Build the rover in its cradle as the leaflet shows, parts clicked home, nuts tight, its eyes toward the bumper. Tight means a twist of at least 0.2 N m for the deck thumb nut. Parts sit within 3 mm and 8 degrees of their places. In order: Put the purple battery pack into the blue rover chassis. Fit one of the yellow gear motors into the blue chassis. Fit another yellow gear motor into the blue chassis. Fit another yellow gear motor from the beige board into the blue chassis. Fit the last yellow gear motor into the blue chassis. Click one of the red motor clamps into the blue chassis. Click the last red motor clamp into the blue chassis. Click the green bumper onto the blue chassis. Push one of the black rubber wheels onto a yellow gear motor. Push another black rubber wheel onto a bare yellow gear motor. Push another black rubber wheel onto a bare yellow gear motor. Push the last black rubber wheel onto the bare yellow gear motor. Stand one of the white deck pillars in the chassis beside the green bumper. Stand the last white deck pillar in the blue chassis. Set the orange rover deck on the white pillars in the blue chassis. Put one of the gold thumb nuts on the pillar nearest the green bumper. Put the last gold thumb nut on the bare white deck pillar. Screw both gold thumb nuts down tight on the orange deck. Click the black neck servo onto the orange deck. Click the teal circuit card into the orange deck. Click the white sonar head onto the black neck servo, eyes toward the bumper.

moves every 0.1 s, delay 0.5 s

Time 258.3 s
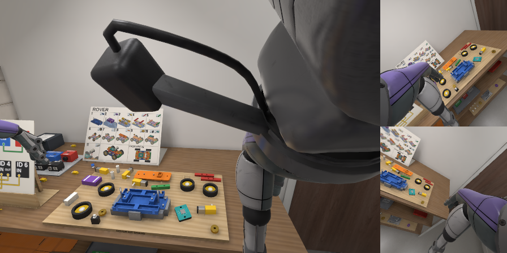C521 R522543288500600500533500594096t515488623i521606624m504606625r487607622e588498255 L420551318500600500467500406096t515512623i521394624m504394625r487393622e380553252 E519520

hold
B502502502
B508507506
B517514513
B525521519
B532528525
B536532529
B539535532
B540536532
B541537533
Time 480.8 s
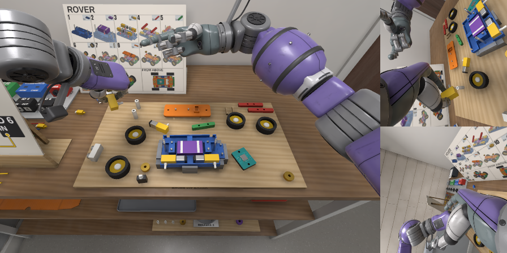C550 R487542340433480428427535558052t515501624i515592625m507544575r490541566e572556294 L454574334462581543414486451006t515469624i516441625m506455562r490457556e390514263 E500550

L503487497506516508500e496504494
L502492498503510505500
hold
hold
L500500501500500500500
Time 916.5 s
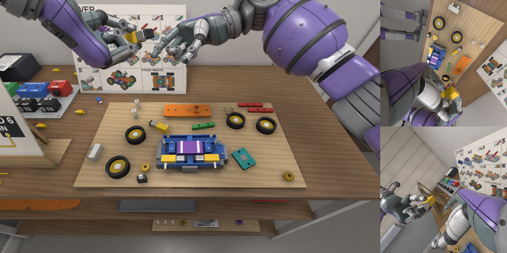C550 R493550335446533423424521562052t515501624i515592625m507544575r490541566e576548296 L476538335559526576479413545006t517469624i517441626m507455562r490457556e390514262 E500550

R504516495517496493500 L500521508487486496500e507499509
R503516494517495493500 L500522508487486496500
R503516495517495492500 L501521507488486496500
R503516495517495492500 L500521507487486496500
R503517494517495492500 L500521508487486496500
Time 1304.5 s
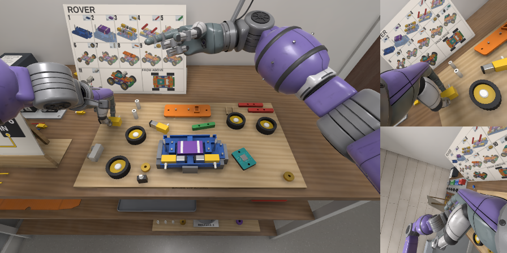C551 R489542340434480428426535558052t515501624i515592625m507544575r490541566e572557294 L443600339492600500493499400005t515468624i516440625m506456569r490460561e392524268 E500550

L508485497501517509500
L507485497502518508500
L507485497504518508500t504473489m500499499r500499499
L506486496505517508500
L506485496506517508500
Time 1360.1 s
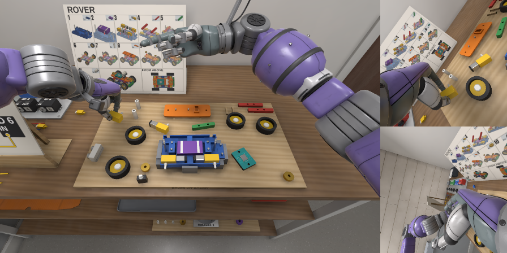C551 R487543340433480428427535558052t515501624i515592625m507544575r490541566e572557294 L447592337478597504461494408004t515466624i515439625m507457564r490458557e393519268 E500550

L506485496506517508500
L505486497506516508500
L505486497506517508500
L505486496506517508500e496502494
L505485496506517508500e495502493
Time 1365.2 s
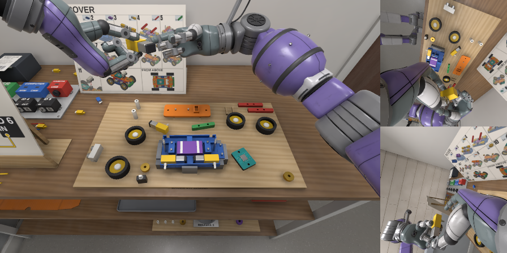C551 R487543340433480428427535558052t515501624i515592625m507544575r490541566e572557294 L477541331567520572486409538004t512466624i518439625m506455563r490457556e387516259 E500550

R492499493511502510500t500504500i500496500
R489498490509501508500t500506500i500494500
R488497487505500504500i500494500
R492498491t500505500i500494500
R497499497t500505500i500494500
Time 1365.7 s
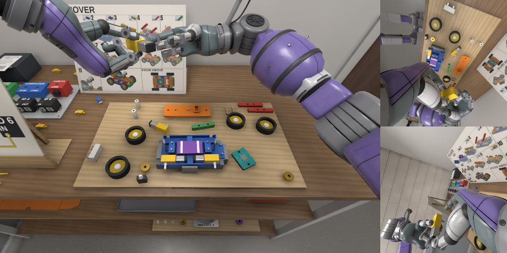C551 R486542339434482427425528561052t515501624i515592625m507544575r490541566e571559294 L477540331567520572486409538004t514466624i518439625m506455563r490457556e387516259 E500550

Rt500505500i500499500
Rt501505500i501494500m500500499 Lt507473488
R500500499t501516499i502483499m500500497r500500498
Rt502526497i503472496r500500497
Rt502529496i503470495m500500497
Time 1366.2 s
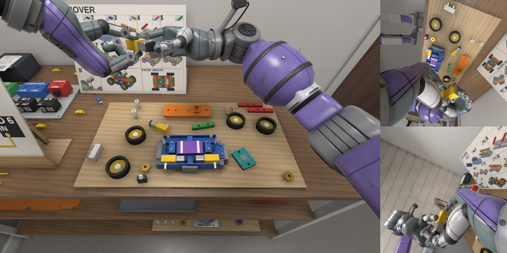C550 R482542334435484426424513564042t515508624i515585625m507544575r490541566e570563292 L477540331567520572486409538004t514466624i518439625m506455563r490457556e387516259 E500550

Rt502530495i503469494m500500497r500500497 Lt506479492i502521491
Rm500500497r500500497 Lt502493498i500508498
Rm500500497 Lt500501500i500499500
Rm500500497r500500497 L500500500t500501500
Lt500501500i500498500
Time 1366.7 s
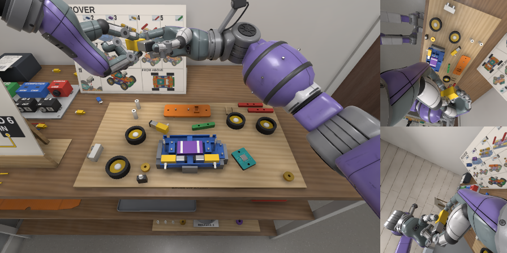C551 R482542334435484426424514564039t515510624i515584625m507544572r490541563e570563292 L477540330567520572486409538004t514466624i518439625m506455563r490457556e387516259 E500550

Rm500500497r500501497 L500500499t501502500i500498500
L499500499t501507500i500495500m500501502r500501502
Rm500500497r500501498 L499500499t501507500i499495500m500501505r500501505
L497499497t501505500i498497500m500500506r500501505
L491497493498500501500m500500506r500501505
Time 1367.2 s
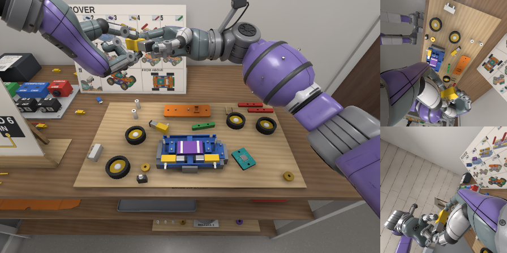C551 R482542334435484426424514564038t515510624i515584625m507544567r490541559e570563292 L477540330567520572486409538008t514468624i518436626m506455563r490457556e387516259 E500550

Rt503530495m500501499r500501499 L486494491496499501500m500500506r500501505
L488491503491498503500m500501504r500501504
R501500501 L493490518485497505500t500502500i499498499m500501503r500501503
R508501508501500500500 L497494525483495505500t500508500i499492499r500501502
R515501512504499499500 L497501522483491503500t500513500i499487500m500500501e518487523
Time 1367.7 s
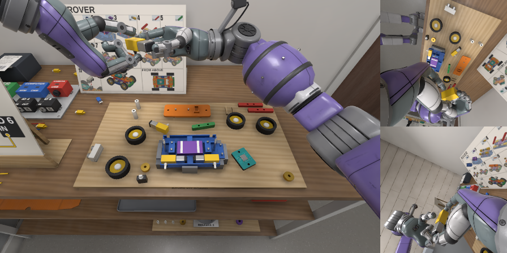C551 R482542334435484426424514564038t515510624i515584625m507544563r490542557e570563292 L475540329566521572486409539017t515475624i516431626m506455569r490458561e386517257 E500550

R513499505509496497500 L494511514486487500500t500517500i500483500e509494511
R507498495514493496500 L493520506490485497500t500514500i500487500e499503500
R503503491517492495500 L492527500494483494500e492509492
R502511493517492494500 L492529497496482493500i500497500
R502517495517492494500 L492530496496482492500
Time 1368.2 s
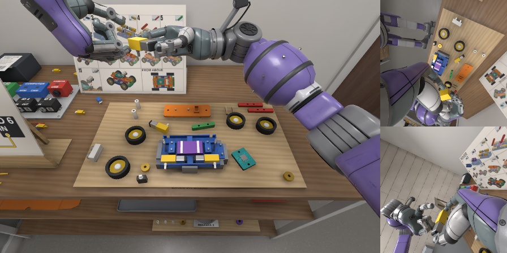C551 R485542336435486425424512564039t515510625i515584625m507545563r490543556e570562293 L471538335559542569487420559026t515482624i515424625m506457574r490460566e392511265 E500550

R501519496517492494500 L493531495496482492500
R501519496517492495500 L493531495496482493500
R501518495517492495500 L493530496496483493500
R501518495517492494500 L493529496496483492500
R500519495517492494500 L493530496496483492500e494508490
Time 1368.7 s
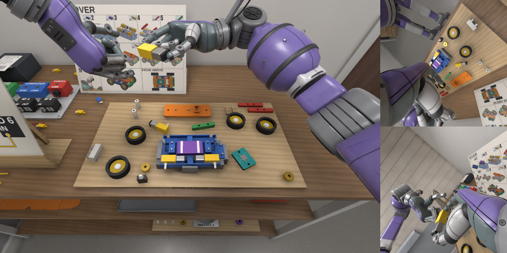C550 R488546333445513417417503555039t515510625i515584625m507545563r490543556e567556296 L466551337541546579462430561047t515496624i515411625m506456574r490460566e389516262 E500550

R500519495517492495500 L493530496496483493500
R501519495517492495500 L493530496496482493500
R501519494518492494500e503495501 L493528495496482492500
R501520494518492494500e505496500 L493526493497483491500
R501520494517492495500 L493523491498484490500
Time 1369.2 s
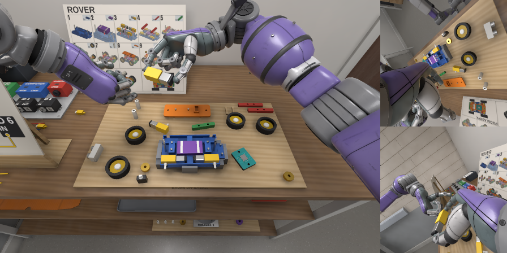C551 R489556331459540418410497544039t515510625i515584625m507545563r490543556e565553297 L462565335523547585437441550047t515496624i515411625m506456574r490460566e386521257 E500550

R501519494516492495500 L493520490499484489500
R501519494517493495500 L493516488501484488500
R501520494517493494500 L493513486502485488500
R501520493517492494500 L493512484502485487500
R501519493517492495500 L493511485502485487500
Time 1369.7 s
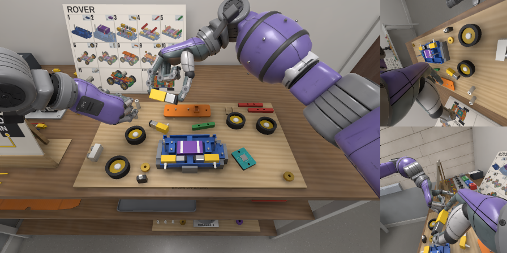C551 R490569329477570432404494527039t515510625i515584625m507545563r490543556e566551297 L457581332502551586415456528047t515496624i515411625m506456574r490460566e383527252 E500550

R501520492517492495500 L493511485503485487500
R502520492516492495500 L493510485503485488500
R502520491516492495500e510500497 L493511485503486488500
R502520491516493495500 L493511486502486488500
R501520493513494496500 L495513490502489490500
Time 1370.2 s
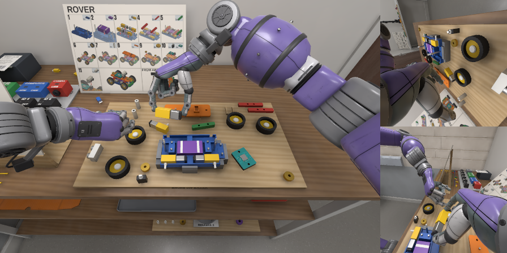C551 R491580326492589455401498512039t515510625i515584625m507545563r490543556e569553296 L453588325489550586403476502047t515496624i515411625m506456574r490460566e380534242 E500550

R501520496508496497500 L496515493502492493500
R500513498504498499500 L499511497
L499504499500499499500
hold
hold
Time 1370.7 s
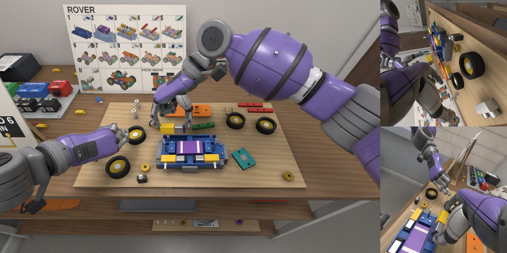C550 R492591323505598481400505499039t515510625i515584625m507545563r490543556e574555295 L449595317479550584403497477047t515496624i515411625m506456574r490460566e379538236 E500550

Rt504530494
R501501501499499500500
R501502501499498500500
R501503500499497500500
R500503500499497500500
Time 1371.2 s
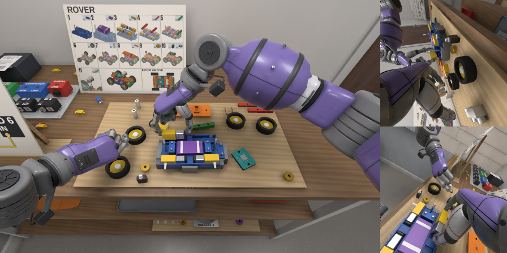C550 R492595323506599485400506497039t515510625i515584625m507545563r490543556e574556294 L449597316477550583403500474047t515496624i515411625m506456574r490460566e379539236 E500550

R500503500499498501500t501529495
R500503500
R500503501
R498501502
R499501500504500501500
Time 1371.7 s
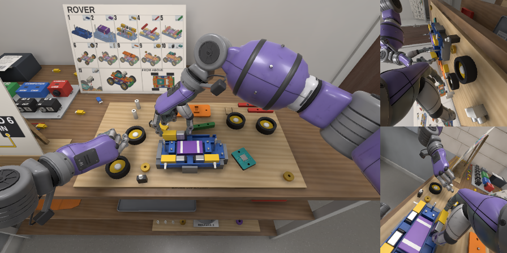C551 R493596323507598484400506494039t517510624i515584625m507545563r490543556e573556294 L449597316477550583403500474047t515496624i515411625m506456574r490460566e379539236 E500550

R501501498509499503500
R502503496511499504500
R502503496510500504500
R501504497506500503500
R501505499
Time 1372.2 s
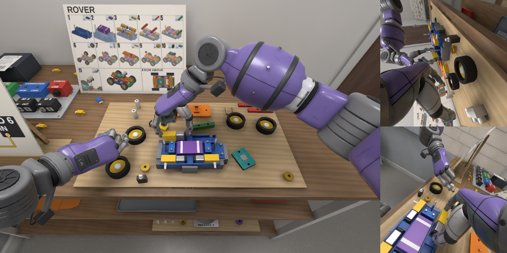C551 R492597323506599485400505493039t517510624i516583625m507545563r490543556e573557294 L449597316477550583403500474047t515496624i515411625m506456574r490460566e379539236 E500550

R500504500
R500502500t500530495
R500501500
hold
hold
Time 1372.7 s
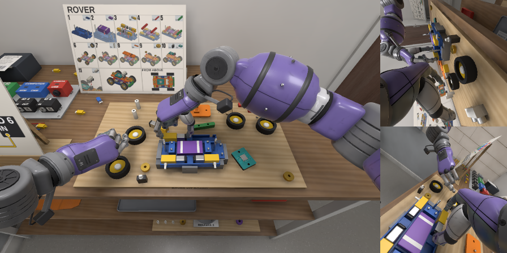C551 R493599322500600499400500492039t516510624i515584625m507545563r490543556e579560290 L449597316477550583403500474047t515496624i515411625m506456574r490460566e379539236 E500550

hold
Rt501515499i501484499
Rt501500500i500500501
Rt500499500i500501500
Rt500499500i500501500
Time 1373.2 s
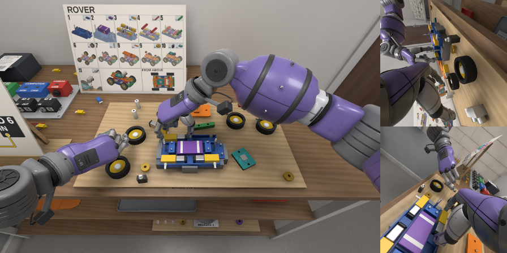C551 R493599322500600498400500492039t515510624i515583625m507545563r490543556e579560290 L449597316477550583403500474047t515496624i515411625m506456574r490460566e379539236 E500550

R500499500t500499500i500501500
Rt500498500i500502500
R500498500t500493500i500507500m500499504r500499504
R499496501500501500500t500495500i500505500m500498507r500498506
R497487503500503500500t500497500i500503500m500499509r500497507
R494480507500507500500r500499506
R488483513501512500500i500499500m500501504r500500504
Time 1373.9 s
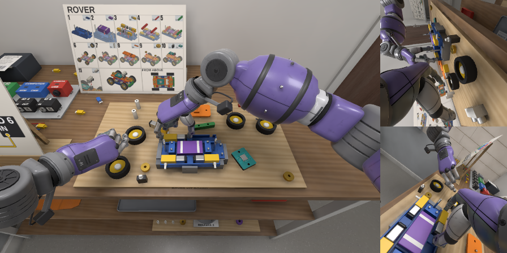C551 R493599322500600498400500492043t515507624i515586626m507545563r490543556e579560290 L449597316477550583403500474047t515496624i515411625m506456574r490460566e379539236 E500550

R483491518501517500500t500499500i500501500m500500502
R481499521500519500500
R480504523500520500500m500500501r500500501e483496507
R480508523501520500500
R481511521502519500500
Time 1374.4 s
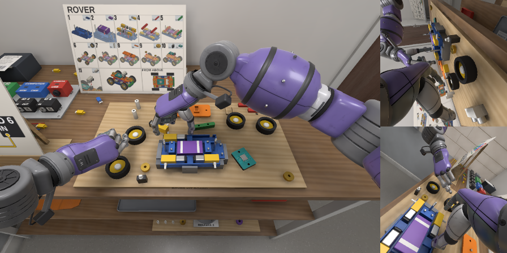C550 R491593324500600499400500500050t515502624i515591626m507543572r490540564e577557292 L449597316477550583403500474047t515496624i515411625m506456574r490460566e379539236 E500550

R486515515501515500500
R491518509501509500500
R496513505501505500500
hold
hold
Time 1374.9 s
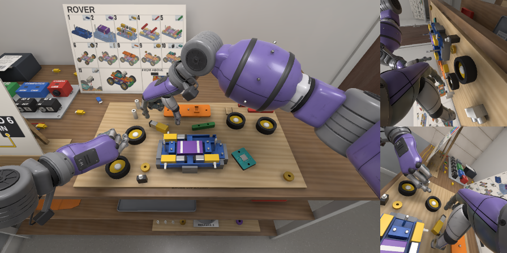C551 R481594335500600499406500533051t515501624i515592626m507543574r490540566e568556295 L449597316477550583403500474047t515496624i515411625m506456574r490460566e379539236 E500550

hold
R500508500
R500515500t500502500i500498500
R500518499500499500500t500504500i500496500
R500515500t500504500
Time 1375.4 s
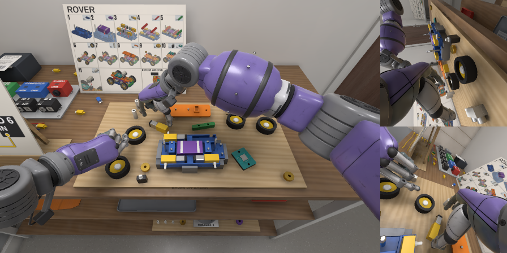C551 R478599339500600500411500545051t515501624i515592626m507543574r490540566e565558295 L449597316477550583403500474047t515496624i515411625m506456574r490460566e379539236 E500550

R500510500t500504500i500496500
Rt500504500i500496500
Rt500504500i500496500
Rt500504500i500496500
Rt500499500i500501500
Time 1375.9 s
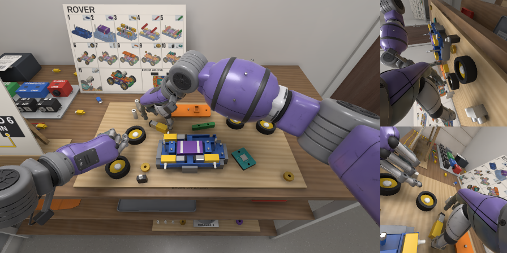C551 R478604339500600500410500544049t515503624i515590626m507543574r490540566e565560294 L449597316477550583403500474047t515496624i515411625m506456574r490460566e379539236 E500550

Rt500509500i500490500m500500499r500500499
R501498499t501521498i501479498m500500497r500500497
R507487497499498500500t502530495i502471495
R515475494498494501500m500500497r500500497
R528470488497489502500t502530495i503470494m500500497r500500497
R540470483495485503500m500500497
R546472480494482504500m500500497r500500497e539489490 L501500500
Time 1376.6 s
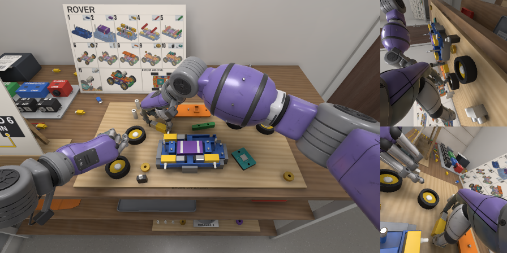C551 R478606339500600500410500544040t515509625i515584626m507544573r490540565e565562294 L449597316477550583403500474047t515496624i515411625m506456574r490460566e379539236 E500550

R548475479494481504500m500500497r500501497e538490488
R547485479494481504500e533495486
R545497480494482503500m500500497r500501497
R534511485495486502500
R521519491496491501500
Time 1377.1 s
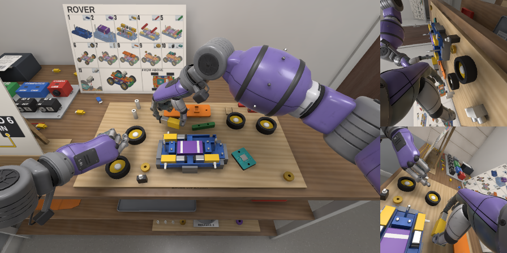C551 R493593332497600494403498525039t515509625i515583625m507544568r490541560e580557292 L449597316478550583403500474047t515496624i515411625m506456574r490460566e379539236 E500550

R509515495t501530495m500501498r500501499
R503506498
hold
hold
hold
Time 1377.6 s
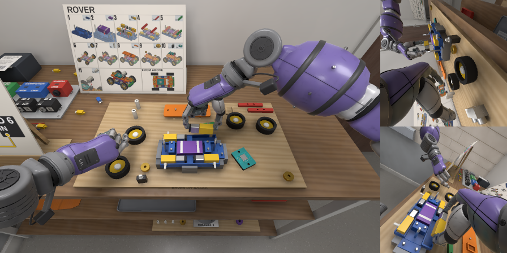C550 R512593323494599485400494499039t515509625i515583625m507544564r490542556e592558285 L449597316477550583403500474047t515496624i515411625m506456574r490460566e379539236 E500550

R500501500499499501500
R500502500
R500503500499499501500
R500504500
R500504499
R500503500
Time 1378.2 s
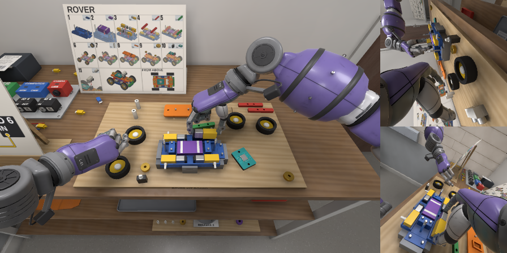C551 R513594323494599484400494497039t514510624i515583625m507545563r490543556e592558284 L449597316477550583403500474047t515496624i515411625m506456574r490460566e379539236 E500550

R501502501
R502501502
R501501500504500499500
R500502498509500497500
R499503496511500496500
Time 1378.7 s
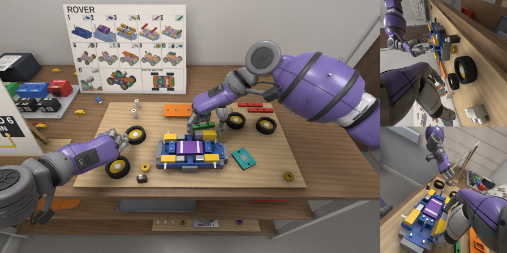C551 R513596322493598483400493497039t514510625i515583625m507545563r490543556e592559284 L449597316477550583403500474047t515496624i515411625m506456574r490460566e379539236 E500550

R499503496510500496500
R499504497
R499505499503500499500
R500504500
R500502499500500500500
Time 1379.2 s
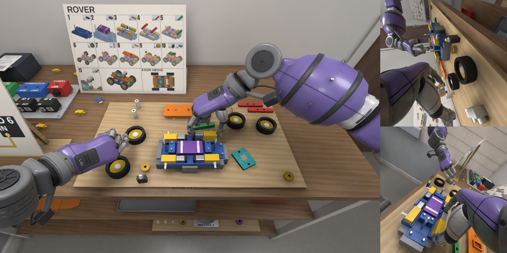C550 R513597323497600493400497496039t515510625i515583625m507545563r490543556e594559283 L449597316477550583403500474047t515496624i515411625m506456574r490460566e379539236 E500550

hold
hold
R500500500
hold
Rt501523497i502478497 Lt500502500i500498500
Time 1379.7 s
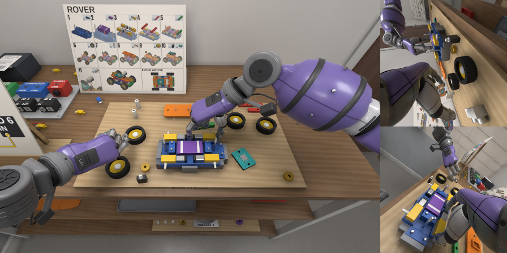C551 R513599322499600499400499496039t514510624i515583625m507545563r490543556e595560282 L449597316477550583403500474047t515496624i515411625m506456574r490460566e379539236 E500550

Rt501508500i501492500 Lt500508500i500492500
Rt500499500i500501500 Lt500508500i500492500
Rt500499500i500501500 Li500494500
R500499500t500498500i500502500
Rt500498500i500502500
R501499500t500496500i500504500m500500502r500499502
R501498500m500499506r500499505
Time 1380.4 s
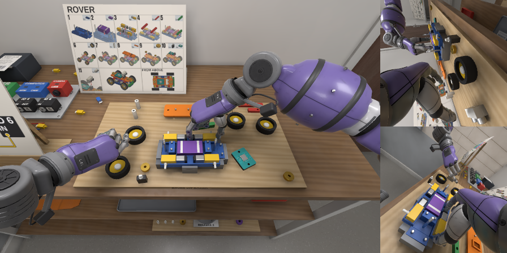C551 R513599322499600498400499496041t514508625i515584626m507545563r490543556e595560282 L449597316477550583403500474057t515502624i515404625m506456574r490460566e379539236 E500550

R501496501t500498500i500502500r500497506
R505487505501500500500m500500506r500498506
R511479511502500500500t500501500m500500506r500499505
R522478522504501500500
R532484531506501500500t500496500i500504500r500500502e509486499
R538491537507501500500t500490500i500510500e509488498
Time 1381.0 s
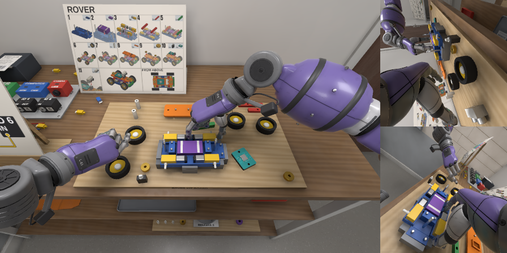C551 R513598322499600498400499496048t514504625i515589626m507544566r490542559e595559282 L449597316477550583403500474060t515504624i515402625m506456574r490460566e379539236 E500550

R539498539507501500500t501486499i501514499m499500501r500500501
R538505539507501499500t501490499
R538508538507502499500i500504499
R539510538507502499500
R538512538507501500500
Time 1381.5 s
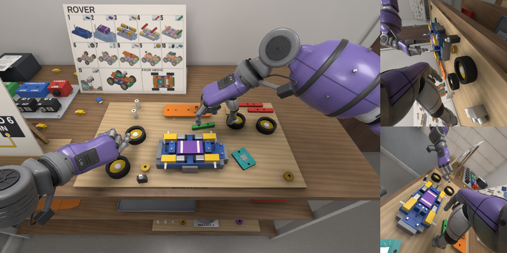C550 R522590330499600504400499497048t514504625i515590626m507544573r490540565e598555282 L449597316477550583403500474060t515504624i515402625m506456574r490460566e379539236 E500550

R536515537507501500500
R534518534507501499500
R525520525506501499500
R515519515504501499500
R507513507
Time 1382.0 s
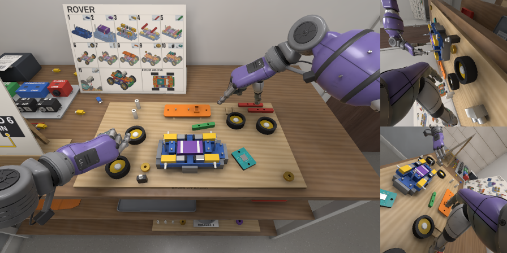C550 R544593353499599517400499499068t515490624i515603625m506544574r490540566e597553283 L449597316477550583403500474060t515504624i515402625m506456574r490460566e379539236 E500550

hold
R500501501
hold
hold
R500507499
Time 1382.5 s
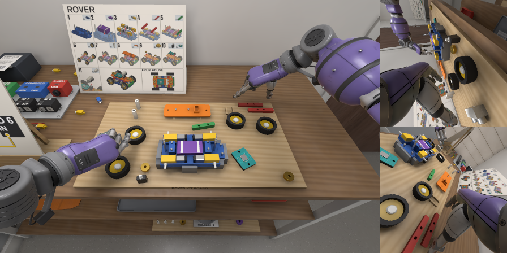C551 R557601366499597525400499500069t515490624i515603624m506544574r490540566e593554286 L449597316477550583403500474060t515504624i515402625m506456574r490460566e379539236 E500550

R501514498t500505501i500495501
R501518498t500507501i500493501
R500515499i500493501
R500510499t500504500i500495500
R500503500t499500500i500499500
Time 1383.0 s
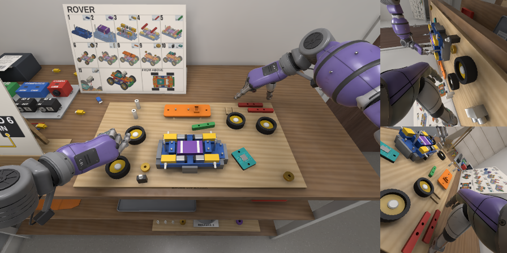C551 R557602367500597526400500501069t515490624i515603624m506544574r490540566e592555286 L449597316477550583403500474060t515504624i515402625m506456574r490460566e379539236 E500550

Rt500513502i500487502m501500499r500500499
Rt501528501i501474501m501500497r500500497
Rt502538500i502463499
Rt502537499m500500497r500500497
R499499500i503464498m500500497r500500497
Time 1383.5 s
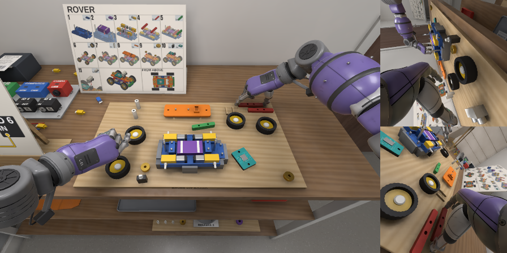C550 R558609366500597526400500501059t515496624i515596625m506544574r490540566e591558285 L449597316477550583403500474060t515504624i515402625m506456574r490460566e379539236 E500550

R497491497500503500500m500500497e510495496
R494483493500506500500m500500497r500500497
R489481486500512500500
R483485480500516500500m500500497r500501497
R481488478500518500500
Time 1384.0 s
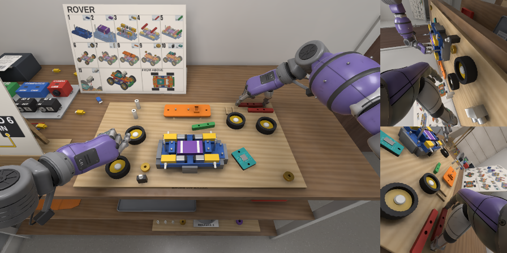C550 R558609366500597526400500501056t515498625i514594626m507544571r490540563e591558285 L449597316477550583403500474060t515504624i515402625m506456574r490460566e379539236 E500550

R481488478500518501500
R481487478500518501500m500500497r500501498
R481486478500519501500
R481487478500519501500
R481487478499519501500m500501499r500502499
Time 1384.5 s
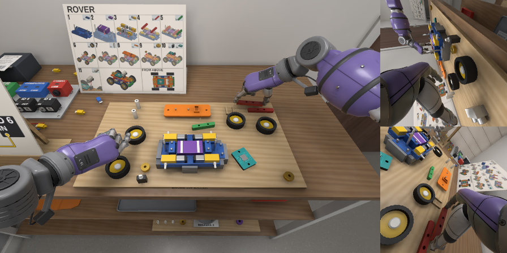C550 R552602360506597526402501519056t515498625i515594626m507544566r490541558e602556277 L449597316478550583403500474060t515504624i515402625m506456574r490460566e379539236 E500550

R481487479499518501500
R481486479500518500500
R481486479500519500500
R481486479499519500500
R482487479499519500500
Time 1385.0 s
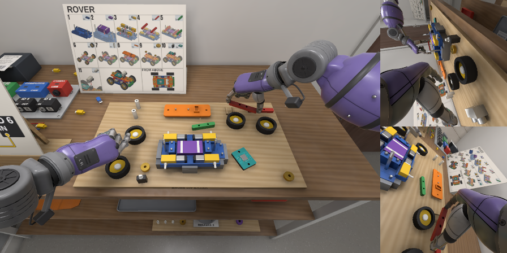C550 R543595348513596523414500551056t515498625i515594626m507544563r490542556e608554272 L449597316477550583403500474060t515504624i515402625m506456574r490460566e379539236 E500550

R482487479500518500500
R482488479500518500500
R481490479499519500500e476500520
R481494479499519500500
R481498479499518500500
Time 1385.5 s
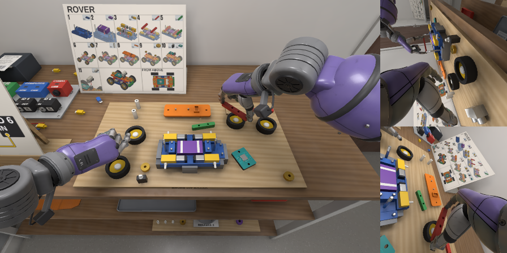C550 R533588337520597517436500577056t515498625i515594626m507545563r490544555e604555276 L449597316477550583403500474060t515504624i515402625m506456574r490460566e379539236 E500550

R481503478499519499500e467506518
R481507478500519499500e468499519
R481511479500518499500e471490519
R483516481500516500500e475480518
R489519488499511500500e485479513
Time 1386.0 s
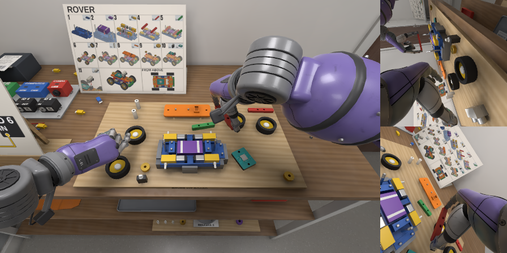C550 R525583327523597510461500592056t515498625i515594626m507545563r490544555e595556283 L449597316477550583403500474060t515504624i515402625m506456574r490460566e379539236 E500550

R496521495499505500500e495488506
R499514498e499495502
R500505500t503537499
hold
hold
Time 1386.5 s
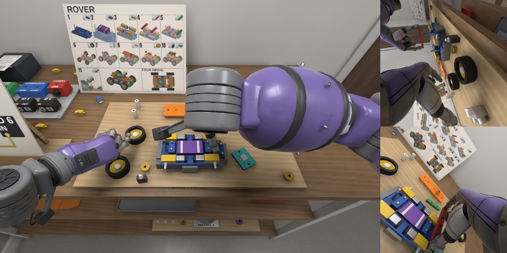C550 R515588315526597502495499600056t515498625i515594626m507545563r490544555e578552294 L449597316477550583403500474060t515504624i515402625m506456574r490460566e379539236 E500550

R500501500500500500500
R501504501500500499500e498497501
R501505501501501498500e498494502
R500505501e498494502
R500504500500500500500e500495501
